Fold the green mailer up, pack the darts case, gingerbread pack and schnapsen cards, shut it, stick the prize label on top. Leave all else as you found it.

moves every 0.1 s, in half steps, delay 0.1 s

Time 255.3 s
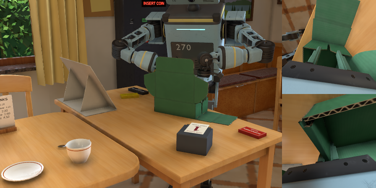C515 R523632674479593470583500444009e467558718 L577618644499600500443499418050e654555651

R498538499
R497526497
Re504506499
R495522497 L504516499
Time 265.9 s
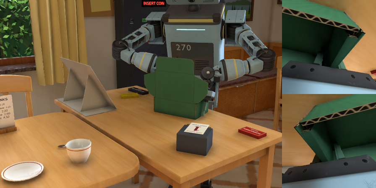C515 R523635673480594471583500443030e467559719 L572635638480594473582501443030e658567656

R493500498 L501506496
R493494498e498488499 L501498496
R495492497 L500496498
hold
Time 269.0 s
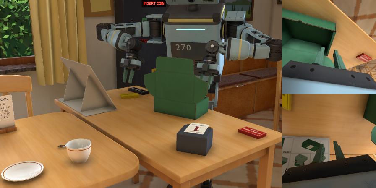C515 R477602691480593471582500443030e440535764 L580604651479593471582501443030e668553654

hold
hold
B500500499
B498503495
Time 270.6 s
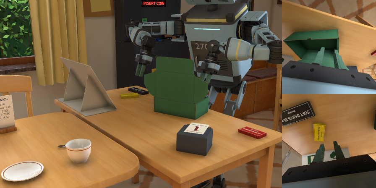C515 R496602735471593479558500419030e484535816 L580603662470593480558501419030e663554636

B492513480
B496506491
hold
hold
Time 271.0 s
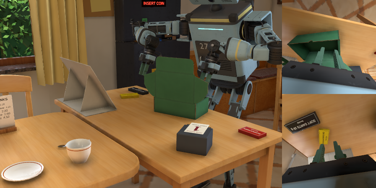C515 R500602741470593481554500416030e495535824 L580603663469593482554501416030e662554632

hold
hold
hold
hold
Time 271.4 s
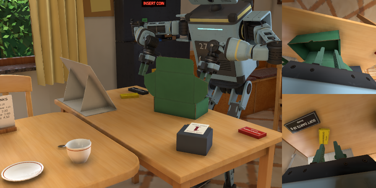C515 R500602741470593481554500416030e495535824 L580603663469593482554501416030e662554632

hold
R497506513499520494540 L514498488
R493514531497542488540 L531498474
R490520546498562484540 L544498461
R489524556497578478538 L552496452
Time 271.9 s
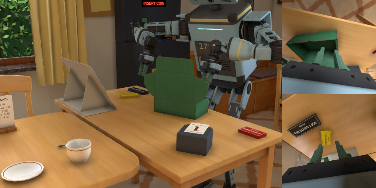C515 R499604744471595484541497409048e495536825 L583603661470593482554501416030e667553632

R486528561496586476500 L549496455
R486528563496588476500e515500537 L541496465
R486528563496590476500e518498539 L522498480
R487530559494588477500e521500542 L506500492
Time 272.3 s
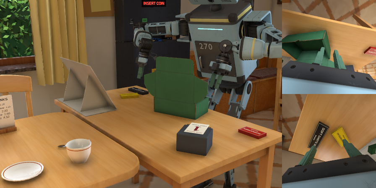C515 R496610758484599498471493405086e499537835 L594602651469593482554501416030e683549633

R490542554494582477500e519504537
R490554546497570480500e512504526
R494560526499542488500
R498558507
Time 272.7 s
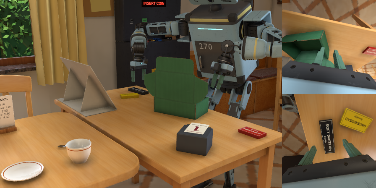C515 R494620769500600500423500436086e502538840 L594602651470593482554501416030e683549633

R500538500
hold
hold
hold
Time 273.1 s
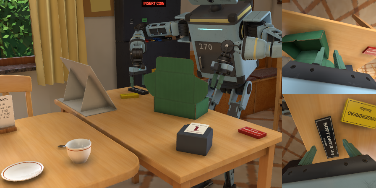C515 R493627769500600500422500437086e501540839 L594602651470593482554501416030e683549633

hold
hold
R500498500
hold
R500498498
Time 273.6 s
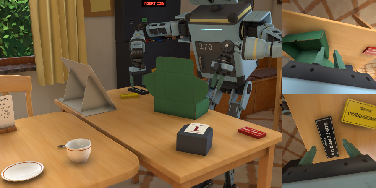C515 R494626769500600500422500437086e501540839 L594602651470593482554501416030e683549633

hold
hold
R500520500
R500540500500498500500
R500548502
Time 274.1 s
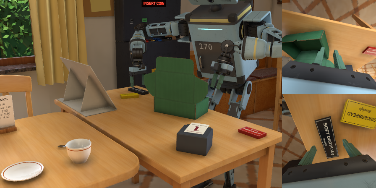C515 R494629769500600500422500437086e501541837 L594602651469593482554501416030e683549633

R500542500
R500526500
hold
hold
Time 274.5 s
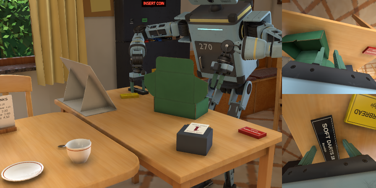C515 R494636769500600500423500437086e500543836 L594602651470593482554501416030e683549633

R500500500500498500464
hold
hold
hold
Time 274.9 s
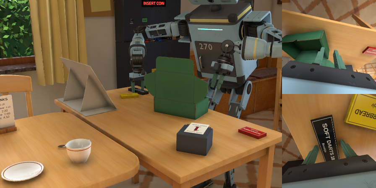C515 R494636769500600500423500436063e500543836 L594602651469593482554501416030e683549633

hold
R500500500500500500497
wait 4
R500472500500500500497
R501442498
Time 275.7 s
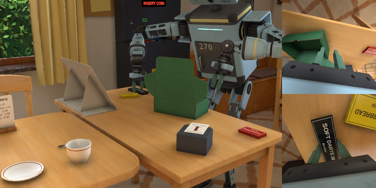C515 R493636769500600500423500436051e500543835 L594602651470593482554501416030e683549633

R509420479
R521416458500496500500
R534438430500492500500
R545466407500490500500e467498422
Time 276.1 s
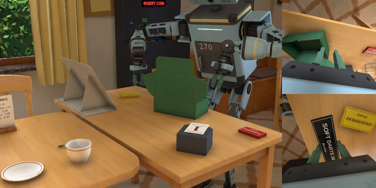C515 R496619763500600500425500434051e499540834 L594602651469593482554501416030e683549633

R551482395500490500500
R552484393500490500500
R555484396500490500500
R558484398500492500500
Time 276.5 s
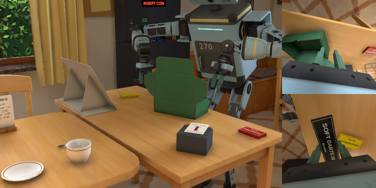C515 R506616744500600500429500429051e493541817 L594602651470593482554501416030e683549633

R560486399500492498500e496502388
R564488400500492498500e503500386
R564488400498494500500e512502388
R567490403498494500500e521506390
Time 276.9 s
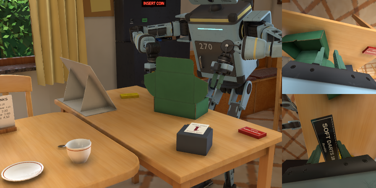C515 R519612722500600500434500425051e492542792 L594602651470593482554501416030e683549633

R567488403498494500500e529504392
R568490405500494500500e538502392
R570490405500494498500
R570490405500494498500
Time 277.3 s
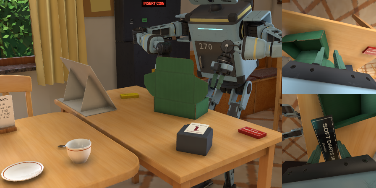C515 R533610701500600500437500422051e499543768 L594602651470593482554501416030e683549633

R568488405500494500500
R566490406498494500500
R562492409498494500500e572496415
R551494414500494500500e572494425
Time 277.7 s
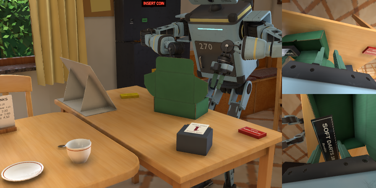C515 R548608680500600500441500420051e512544747 L594602651470593482554501416030e683549633

R522502429e557500447
R492510450e536506471
R484508475e516504490
Re504500499
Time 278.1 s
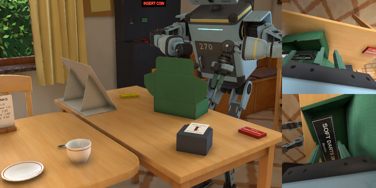C515 R553609663500600501443500418051e525544734 L594602651469593482554501416030e683549633

hold
hold
R497522497
R497544495
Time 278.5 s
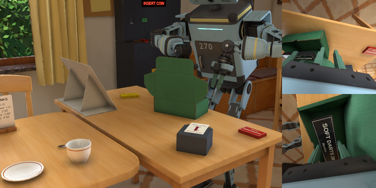C515 R553609663500600500443500418051e526545734 L594602651469593482554501416030e683549633

R497558497
R497560497
R497564497
R500564498
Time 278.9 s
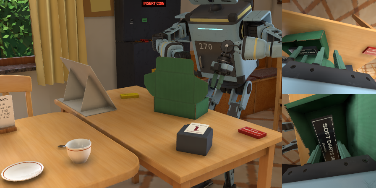C515 R552622662500600500443500418051e529553733 L594602651470593482554501416030e683549633

R500556500e514524499
R500544500
R498530500
R500520500500500500519
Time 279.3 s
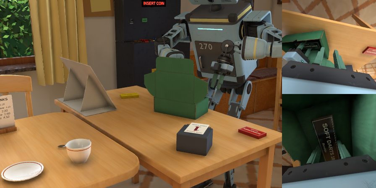C515 R552634662500600500443500418051e532557733 L594602651470593482554501416030e683549633

R500510500
hold
hold
hold
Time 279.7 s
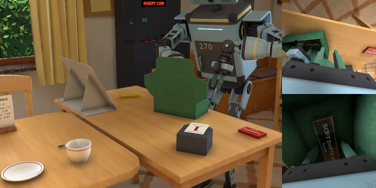C515 R552636662500600500443500418070e533558733 L594602651469593482554501416030e683549633

hold
R500474500
R500442500
R498410500
R492392508500498500516e461438509
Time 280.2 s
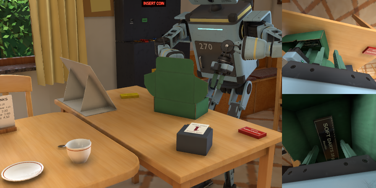C515 R552630662500600500443500418070e531555733 L594602651469593482554501416030e683549633

R471398532500490500500e442438531
R446422558500480500500e425452555
R424460578500474500500e417474576
R412492589500472500500e419490590
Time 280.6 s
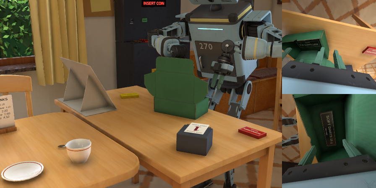C515 R546609668500600499449499414086e518543740 L594602650469593482554501416030e683549633

R408510594502470500500e427498596
R408512594502470500500e436498600
R410514594500470500500e444498602
R410512594500470500500e455496603
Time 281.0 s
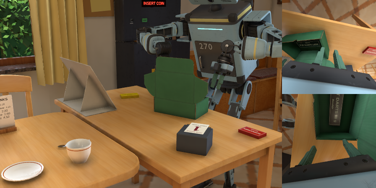C515 R527609688500600500469500405086e502542760 L594602651470593482554501416030e683549633

R410512594502472500500e463496604
R411512593502472500500e473496599
R411512593500470500500e479496600
R409510592500470502500e487494598 L500498500
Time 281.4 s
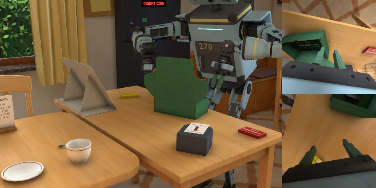C515 R507612709500600500491500400086e494541783 L594603651470593482554501416030e683549633

R410512594500470502500e493496592
R411514591500470500500e500496584
R423528580500474500500e503504565
R439546564500480500500e505510546
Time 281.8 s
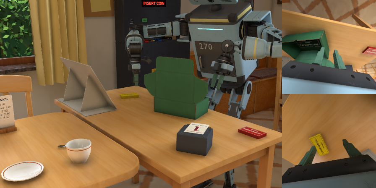C515 R485615731500600499516499401086e492540807 L594602651469593482554501416030e683549633

R466556537502488501500
R486552512
R500534500500500500500
hold
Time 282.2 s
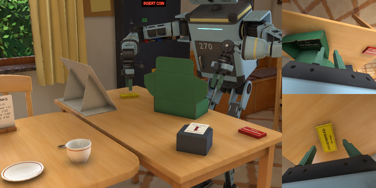C515 R479625738500600500523500403086e493543809 L594602651470593482554501416030e683549633

hold
hold
R499520504500498500500
R496540509
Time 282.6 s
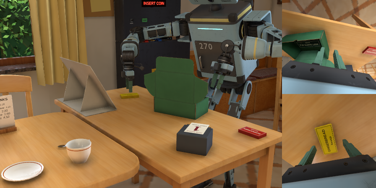C515 R479626738500600500523500403086e493544809 L594602651469593482554501416030e683549633

R498548509500498500500
R499542502
R500526502
R500508500
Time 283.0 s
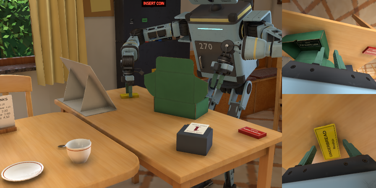C515 R479636739501600500524500403086e493548808 L594602651470593482554501416030e683549633

hold
R500500500500500500470
hold
hold
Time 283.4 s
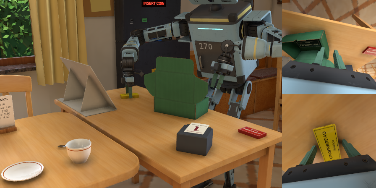C515 R479636739500600500524500403068e493548808 L594602651469593482554501416030e683549633

hold
R500500500500500500497
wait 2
R500472500
R503442497500496500500
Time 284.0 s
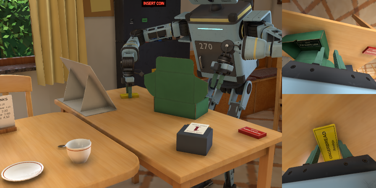C515 R479636740501600500524500403057e493548808 L594602651470593482554501416030e683549633

R515418484500480500500e493460506
R532416472500460500500
R550436453500436502500
R565466439500418500500
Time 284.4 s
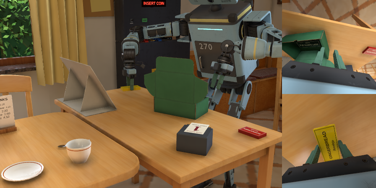C515 R482621736500600499539499408057e492542809 L594602651470593482554501416030e683549633

R572482431502410500500
R574484431500410500500e500494430
R579484425500412500500e504490423
R584484422500416500500e510494413
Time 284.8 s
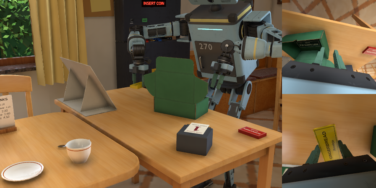C515 R499615720500600500590500457057e492540792 L594602651470593482554501416030e683549633

R587484417500424500500e515498408
R587486417500432500500e522500404
R589488417500438500500e528500405
R589486417498442500500e537498405
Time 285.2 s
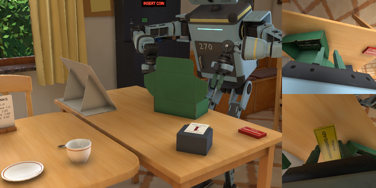C515 R516612705500600501600500506057e495540777 L594602651470594482554501416030e683549633

R589490419500444498500e543500405
R587488417500444498500e552498407
R587490417500444500500e560500407
R587488417498444500500e567500412
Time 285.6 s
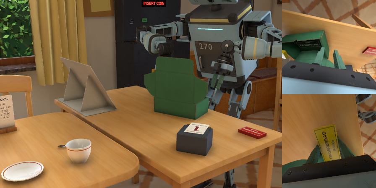C515 R535610687500600501588499548057e505540756 L594602651470593482554501416030e683549633

R585492420498446500500e571502419
R572492423498452500500e573502427
R534502436500468500500e559506447
R498510451
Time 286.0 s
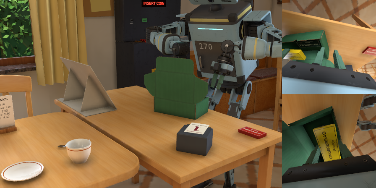C515 R552608669500600500562500578057e520540737 L594602651470593482554501416030e683549633

R487510472498498499500
hold
hold
hold
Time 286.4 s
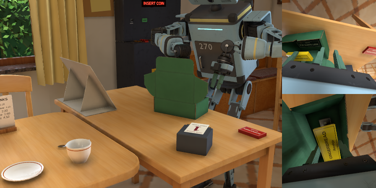C515 R552609662500600500557500582057e526541733 L594602651470593482554501416030e683549633

R498524499
R498548499
R498564499
R498566499
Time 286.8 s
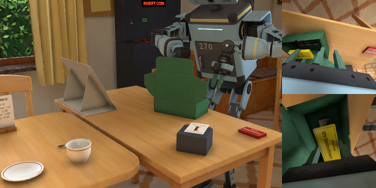C515 R552615662501600500557500582057e526544733 L594602651470593482554501416030e683549633

R500564500
R500552500
R500536500e513514495
R500524500500498502519
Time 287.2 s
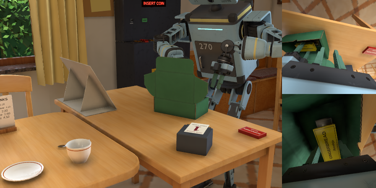C515 R552628662501600500557500582057e530552733 L594602651470593482554501416030e683549633

R500512500
R500506500500500500500
hold
hold
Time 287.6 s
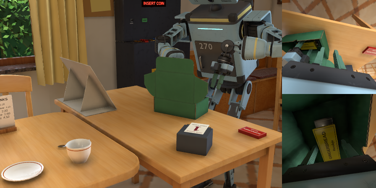C515 R551631662500600500557500582076e531553732 L594602651470593482554501416030e683549633

hold
R500470500 L510506473504482499540
R500438500 L520512440510462498540
R495406505 L531516408514444497540
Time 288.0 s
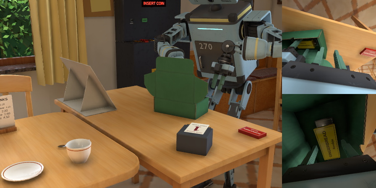C515 R551625662500600500557500582076e529550733 L596604645473594481565503424047e685549634

R486392518e457436517 L541520387517430496539e528488506
R458408547e432440543 L544522376519422495500e521488503
R432440576e415458572 L543522372520420497500e509496502
R416468594e411476591 L542524375519418495500e496502499
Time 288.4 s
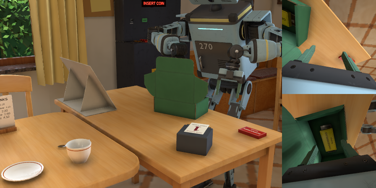C515 R543606671500600500557501582076e515538742 L606608619486598483596509472086e690547634

R413484599e419484600 L542522375519420495500
R414492597e432490601 L543522379519422495500
R419494590e445490596 L540522385517424496500
R432494576 L535530399516434496500
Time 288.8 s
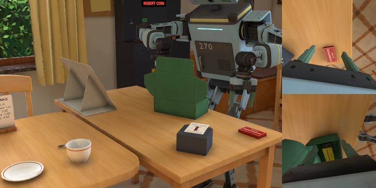C515 R527603689500600500557500582076e503536758 L614613595496600492597506525086e686548634

R447498562 L528542413514444497500
R464496540 L519552436510460498500
R483498516 L507560469504482499500
L501550494
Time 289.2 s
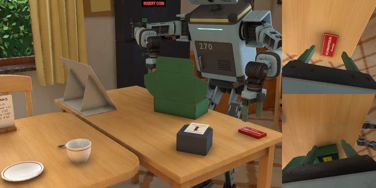C515 R517602701500600500557500582076e496535773 L620622579500600501581500559086e674552632

L500524500
hold
R500502502 L498500500
hold
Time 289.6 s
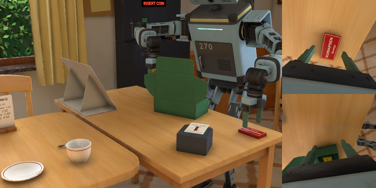C515 R517602701500600500557500582076e496535773 L620627579500600501581500559086e672555633

hold
hold
hold
L500498500
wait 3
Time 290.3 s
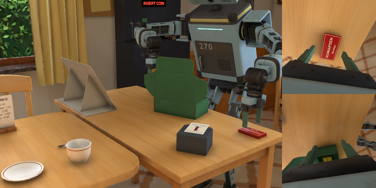C515 R517602701500600500557499582076e496535774 L620627579500600500581500558086e672555633

L506520499500498500500
L510538498500496500500
L508548498
L504542499
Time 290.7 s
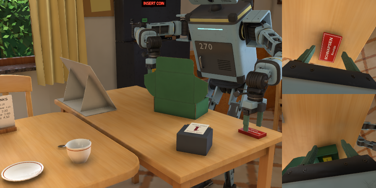C515 R517602701500600500557499582076e496535774 L621633579500600501580500560086e671558634

L502526500
L500510500
hold
L500500500500500500472
